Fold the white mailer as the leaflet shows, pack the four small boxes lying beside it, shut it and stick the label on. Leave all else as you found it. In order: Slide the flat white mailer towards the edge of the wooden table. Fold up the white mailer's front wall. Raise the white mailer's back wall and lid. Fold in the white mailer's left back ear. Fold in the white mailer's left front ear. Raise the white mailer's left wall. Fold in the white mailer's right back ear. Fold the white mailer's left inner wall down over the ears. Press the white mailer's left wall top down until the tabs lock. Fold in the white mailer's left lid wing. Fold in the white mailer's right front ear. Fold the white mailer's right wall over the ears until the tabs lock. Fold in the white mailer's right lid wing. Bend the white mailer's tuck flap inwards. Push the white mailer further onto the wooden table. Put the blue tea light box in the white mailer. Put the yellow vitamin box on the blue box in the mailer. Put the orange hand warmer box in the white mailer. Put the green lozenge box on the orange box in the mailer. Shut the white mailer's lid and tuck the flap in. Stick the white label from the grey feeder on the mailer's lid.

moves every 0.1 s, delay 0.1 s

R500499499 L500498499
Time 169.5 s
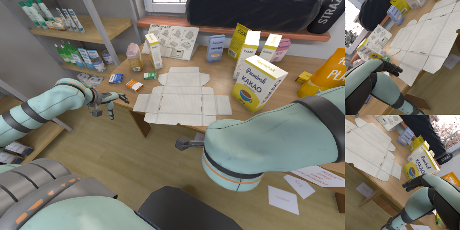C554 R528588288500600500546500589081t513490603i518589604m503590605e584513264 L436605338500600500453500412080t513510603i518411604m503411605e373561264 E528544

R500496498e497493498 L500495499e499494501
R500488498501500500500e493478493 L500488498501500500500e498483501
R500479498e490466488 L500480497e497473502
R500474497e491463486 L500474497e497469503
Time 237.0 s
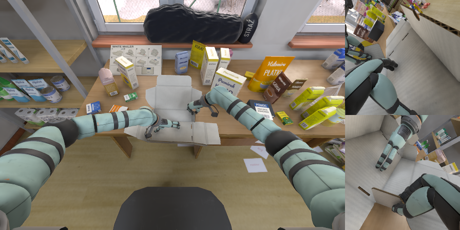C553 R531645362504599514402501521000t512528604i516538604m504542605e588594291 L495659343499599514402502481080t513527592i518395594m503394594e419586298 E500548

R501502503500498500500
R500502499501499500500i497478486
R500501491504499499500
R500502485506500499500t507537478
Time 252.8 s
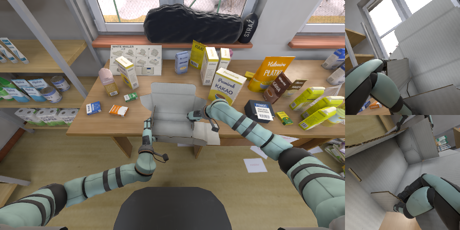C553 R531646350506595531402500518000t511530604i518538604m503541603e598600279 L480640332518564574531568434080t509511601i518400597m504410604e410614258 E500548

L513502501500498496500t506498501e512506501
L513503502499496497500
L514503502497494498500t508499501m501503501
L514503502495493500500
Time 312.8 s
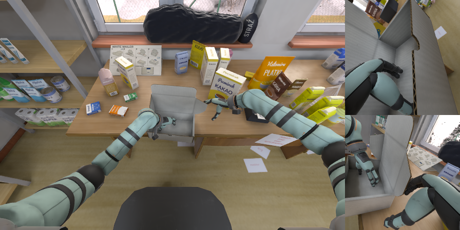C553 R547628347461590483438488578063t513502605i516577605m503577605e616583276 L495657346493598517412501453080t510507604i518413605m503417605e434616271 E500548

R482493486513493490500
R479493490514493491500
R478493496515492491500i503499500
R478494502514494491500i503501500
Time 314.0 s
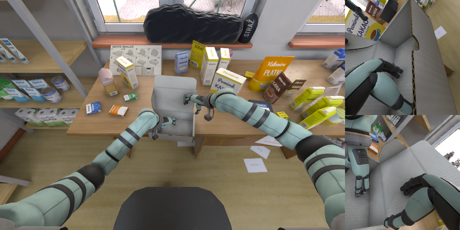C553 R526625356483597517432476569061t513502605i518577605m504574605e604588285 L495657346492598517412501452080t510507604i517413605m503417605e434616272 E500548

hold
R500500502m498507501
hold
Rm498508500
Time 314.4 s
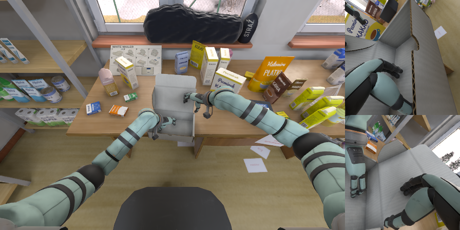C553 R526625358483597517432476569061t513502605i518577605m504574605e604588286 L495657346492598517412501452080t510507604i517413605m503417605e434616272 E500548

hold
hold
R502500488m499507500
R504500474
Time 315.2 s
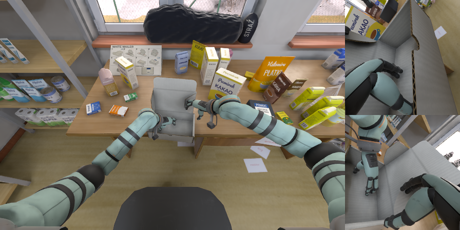C553 R529625345483597518432476569065t513502605i518577605m503582605e611589278 L495657346492598517412501452080t510507604i517413605m503417605e434616272 E500548

R506468486499502500500t500507500i500492500m501493500
R500461497498506501500t500510500i500488500m501489500
R493463507497511503500t500510500i500488500m501488500
R489468513497514504500t500510500i500495500m500488500
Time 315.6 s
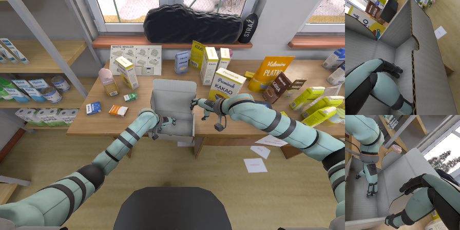C553 R531612338483597518436475573054t513507605i518570605m503576605e616584276 L495657346492598517412501452080t510507604i517413605m503417605e434616272 E500548

R486471515497516504500t500503500i500495500m500490500
R486471516497517504500t500502500m500495500
R486471516497518504500t500499500i500499500m500499500
R486472516497518505500t500510498i499493499m500497499
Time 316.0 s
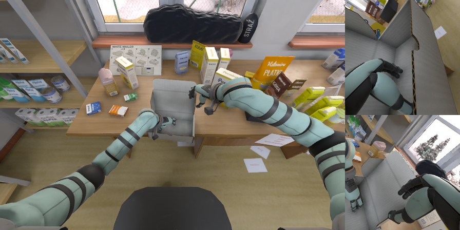C553 R526598344481597518457476587036t513514605i518562605m503564605e609581286 L495657346492598517412501452080t510507604i517413605m503417605e434616272 E500548

R486473517497517505500t500502500i499500500m500498500
R486476518497517505500t500507499i500495499m500497499
R487483521498517505500t500498500i500503500m500499500
R489491526499517505500
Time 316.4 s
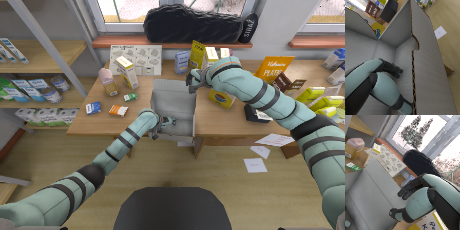C553 R520586351479596518483478596029t513519604i517559605m503562605e598577296 L495657346492598517412501452080t510507604i517413605m503417605e434616272 E500548

R491499530500517505500
R492504530500516504500m500501500
R495504519500510503500
hold
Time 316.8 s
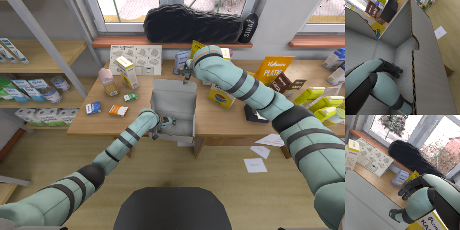C553 R515585364477595522510480597032t513517604i517561605m503561605e586576302 L495657346492598517412501452080t510507604i517413605m503417605e434616271 E500548

R501500501501501500500
hold
R500500500
R500502501
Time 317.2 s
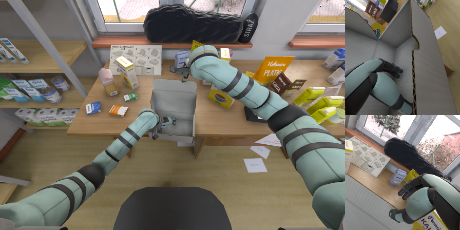C553 R515585365477594524514479597032t513517604i517562605m503562605e585576303 L495657346492598517412501453080t510507604i518413605m503417605e434616272 E500548

R500510502500499500500
R500517503t500502500i500498500m500498500
R500517502t500504500i500496500m500496500
R500515500m500496500
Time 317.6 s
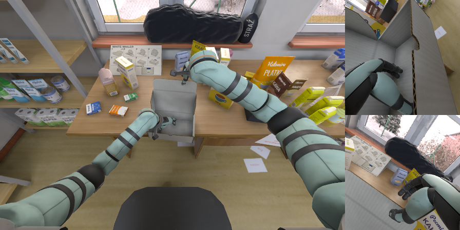C553 R515590366477594524513479597032t513517604i517561605m503562605e585578301 L495657346492598517412501453080t510507604i518413605m503417605e434616272 E500548

R500511500t500504500i500496500m500496500
R500510500t500499500i501500500m500501500
R500510500t501509498i500494499m500497499
R500509500t500500501i500499500m500498500
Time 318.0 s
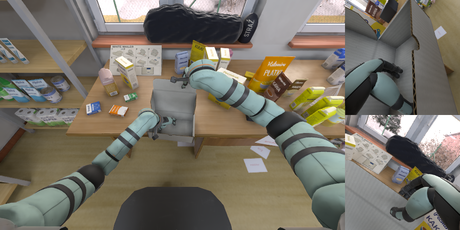C553 R515595365477594524513479597024t513521604i517557605m503558605e586581300 L495657346492598517412501453080t510507604i518413605m503417605e434616272 E500548

R500505500t500503500i500496500m500496500
Rt499501501i500497501m500497501
R500500500t500504500m500496500
R500500499i500496500m500496500
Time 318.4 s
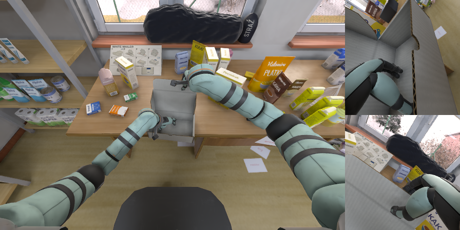C553 R515598365477594524513479597018t513524604i518554605m503555605e586582299 L495657346492598517412501453080t510507604i518413605m503417605e434616271 E500548

Rt500504500i500495500m500495500
Rt500504500m500496500
R499499500i500497500m500496500
R499500499501500500500t500506498i500495498m500498499
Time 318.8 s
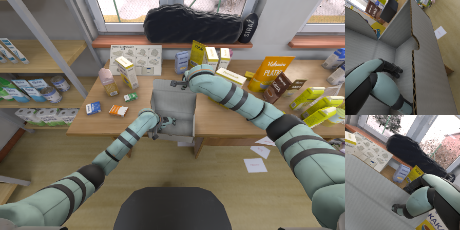C553 R515598365477594524513479597008t513528604i518549606m503550605e586583299 L495657346492598517412501453080t510507604i518413605m503417605e434616272 E500548

R500500499508500499500t501517494i499487495m500494498
R500500500515500498500t500502500i500498500m500499500
R500500499518500497500t501509497i500494498m500497499e507508492
R499501496519500497500t502516493i499487494m501496498
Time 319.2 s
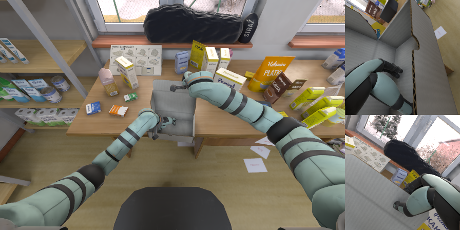C553 R515598365479591535512467594000t513533603i517546605m503546604e587585297 L495657346492598517412501453080t510507604i518413605m503417605e434616271 E500548

R499502495519500498500t501516493i499488494
R499503494519500498500t501513495i499490496m500497499
R500504495519500497500t501512496i500491497m500498500e505510491
R500505496519500497500t501511496i500491497e504508493
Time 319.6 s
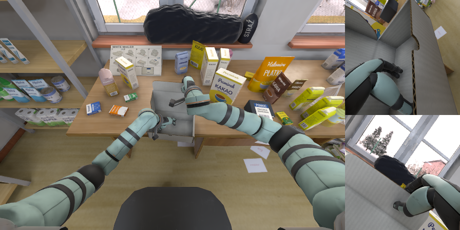C553 R515599363482578560511441580000t513533603i517545604m504545604e590590293 L495657346492598517412501452080t510507604i518413605m503417605e434616272 E500548

R500507497519500498500t500510496i500491497m500499499e502509492
R500508498519500498500t500508497i500493497m500500499e500510492
R500509499519500497500t499506498i500494498e499510493
R500511499519500497500m500499500e497510494
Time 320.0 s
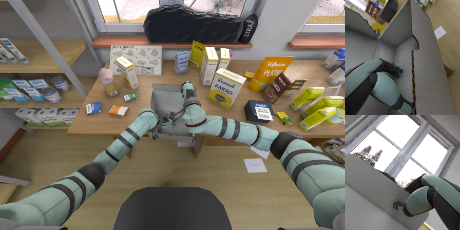C553 R515600361485559579508421560000t514533603i517546605m504545604e591594290 L495657346492598517412501452080t510507604i517412605m503416605e434616272 E500548

R500515498519500498500t500509497i500490496m500497499e495511493
R500518497518500498500t500510496i499488495e493511493
R499519496512500498500t500508497m500495498
R499519496505500499500t499504498i499490496
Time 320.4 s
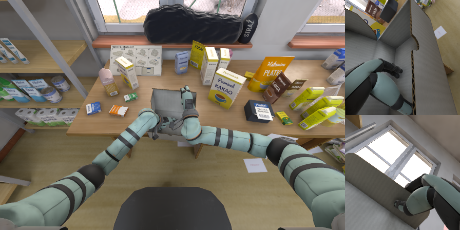C553 R514603360486534593505406535000t514537602i518547605m503547605e589598287 L495657346492598517412501452080t510507604i517412605m503416605e434616272 E500548

R500514499t500504499
Ri500491497
Ri500491497
Ri500492498m501495498
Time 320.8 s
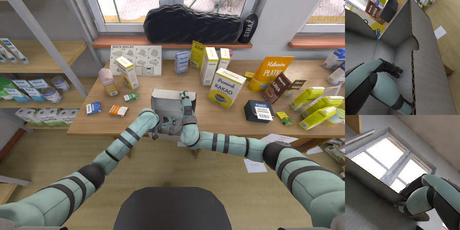C553 R514607358486529595504405530000t513534603i517546605m503547605e588601285 L495657346492598517412501452080t510507604i517412605m503416605e434616272 E500548

Rt500504498i500495498m500497499
R500499502497500500500t500501499i500498499m500499499
R500494502494500500500t500499500i499501500m500501500
R500492502493501501500t500499500i499502500m500502500
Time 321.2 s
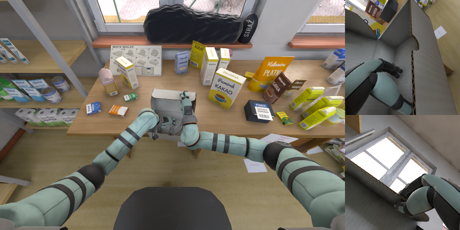C553 R514607358486530594504405531000t513534603i518546605m503547605e588601285 L495657346492598517412501452080t510507604i517412605m503416605e434616272 E500548

R500491502493501501500t500498500i499502500m500502500
R500491501493500501500t500497500i500502499m500502500
R500490500494500501500t500494500i500505499m500506500
R500489498494500500500t500491501i501509500m500508501
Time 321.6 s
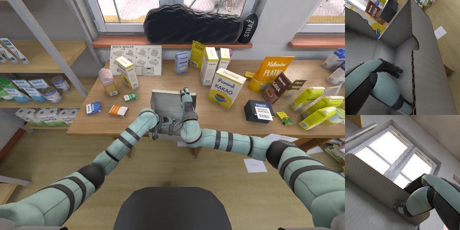C553 R514603357486539591505409540005t513532603i517549605m503550605e590599286 L495657346492598517412501452080t510507604i517412605m503417605e434616272 E500548

R499487495495500500500t500491501m500507500e503496503 L498509500
R498482486m500504500e503498501 L498504500500500499500t503502500i500499500m501495501
R500480479498500500500i500501500e505501496 L497497500501501497500t503503499m501494500
R512483477495499499500t500493500i500505500m500506500e516498491 L497489499501501497500t503504499i500498499m500496499
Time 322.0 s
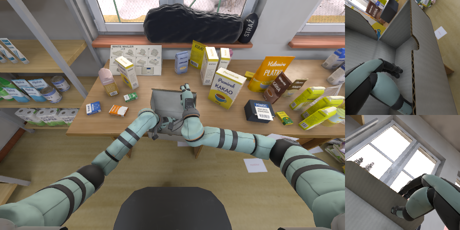C553 R513597353485545588506411546022t512523604i518558605m503557605e591598286 L495656346494598517412503453080t510507604i518413605m503414606e434616271 E500548

R526488478492498498500t500488500i500511500m500511500e531491488 L498478498t501503500m500499500
R539493480488497498500t500483500i500516500m500516500e543481484 L500463498t500503499i500498499m500498500
R547497483485496497500t500481500i500518500m500518500e550470480 L501454497500501501500
R547500488484496496500t500483500i500516500m500516500e549461480 L502463491499506503500
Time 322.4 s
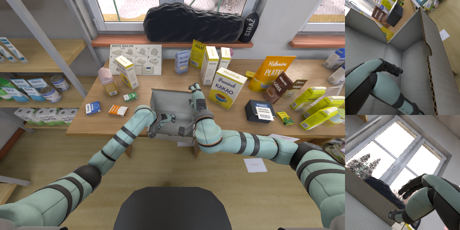C554 R524592343484556581502418558042t512513604i518567606m503567605e604594279 L495647345496598518412505453080t513511603i517414605m503411605e432615270 E500548

R542504494483496495500e543455482 L503478485498510505500
R534506502483495493500e533452488 L503489481498514507500
R528507509484494492500 L503496477498516508500
R525508512484493493500 L503498476498517508500
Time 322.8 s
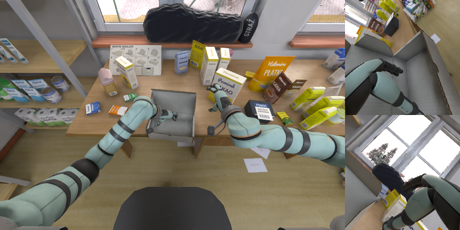C553 R542595340484576563491436576074t512496604i518583606m503583605e623574272 L495636339491598518406498466080t512512602i517413605m504409605e429612275 E500548

R524509513484493493500 L503497476498517508500
R524509513484493492500 L504497475498517508500
R523507512485494493500 L504498475498517508500
R514503507491497496500 L503498475498517508500
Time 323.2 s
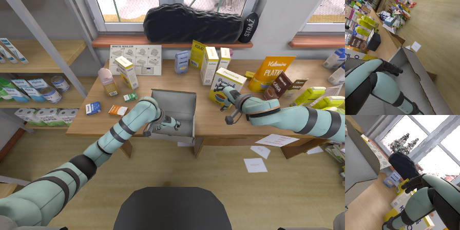C553 R554600345488591540476458587075t512495604i518583606m503583605e628557270 L497635329484597519401485492080t512512602i517413605m504409605e428610277 E500548

L503500476497516507500
L503511483498513506500e506502500
L502523490499509504500
L501530496499504502500
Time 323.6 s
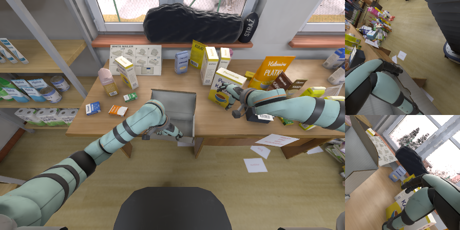C554 R558602347490594533472466590075t512495604i518583606m503583605e629553270 L498637320477595521405474515080t512512602i517413605m504409605e428609279 E500548

L500530501
L499519501
L499505500
hold
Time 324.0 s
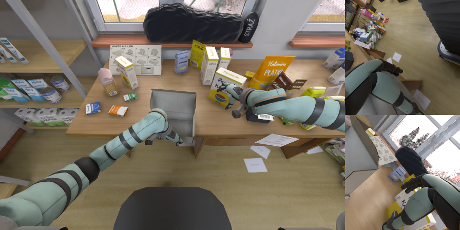C554 R558602347490594533472466590075t512495604i518583606m503583605e629553270 L499649319476595521406472519080t512512602i517413605m504409605e430612275 E500548

hold
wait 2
R499498497 L498498498
hold
hold
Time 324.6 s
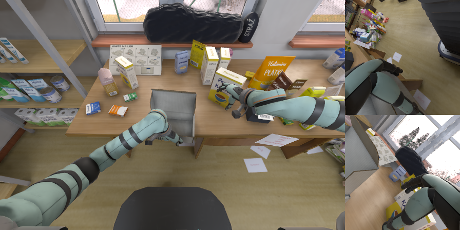C554 R558601347490594533472466590075t512495604i518583606m503583605e629553270 L499649319476595521406473519080t512512602i517412605m504409605e430612275 E500548

hold
L500501503
L500502507
L501501510500499500500
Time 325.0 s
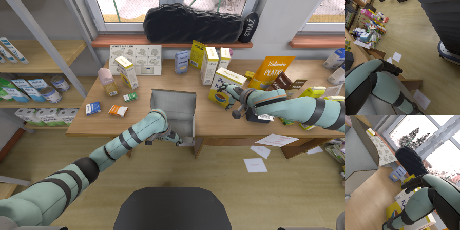C553 R558601346490594533472466590075t512495604i518583606m503583605e629553270 L499649320476595521406472519080t512512602i517412605m504409605e430612275 E500548

L502499514500498500500
L502498519500497500500
L503498524501496500500
L503498526501495499500
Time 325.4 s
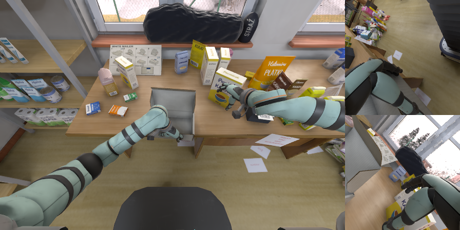C553 R558601346490594533472466590075t512495604i518583606m503583605e629553270 L500650326476595519405472516080t513512602i517412605m504409605e433610279 E500548

L503498526500495499500
R498498498 L503498525500496500500
L502498525501496500500
L501499525e509484517
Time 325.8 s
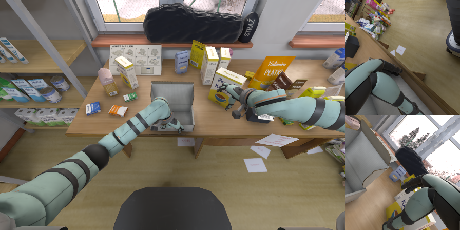C554 R558601346490594533472466590075t512495604i518583606m503583605e629553269 L501650338474595518404472510080t513512602i518412604m504409605e438605285 E500548

L499499524
L498498519
L499498512
L500498505
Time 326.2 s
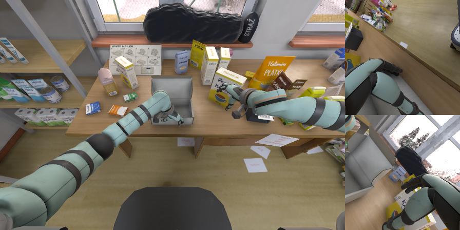C554 R557601346490594533472466590075t512495604i518583606m503583605e629553269 L502650349474595517404473508080t513512602i518411604m504409605e443599291 E500548

hold
hold
hold
hold
Re500512498
